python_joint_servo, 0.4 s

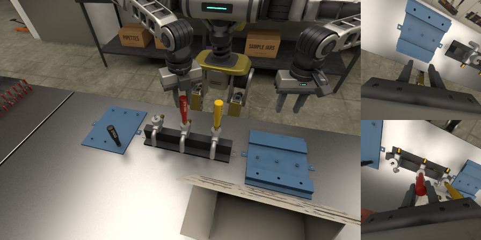R joints 112 5 -112 72 -63 79 20, 482 13 1084, 0 0 -100, -66 76 0, 26. L joints 107 72 -103 117 -84 90 -119, 378 313 1057, 1 0 -100, 29 -96 0, 40. Torso joints 479. Base. Camera 896 223 1498, -60 -33 -73, -41 91 -8
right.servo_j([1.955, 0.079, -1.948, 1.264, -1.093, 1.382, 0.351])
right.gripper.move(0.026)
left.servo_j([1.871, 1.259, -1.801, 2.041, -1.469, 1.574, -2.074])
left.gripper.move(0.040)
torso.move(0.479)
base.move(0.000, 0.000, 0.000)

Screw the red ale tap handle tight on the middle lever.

right.servo_j([2.015, 0.054, -2.041, 1.264, -0.997, 1.326, 1.225])
right.gripper.move(0.000)
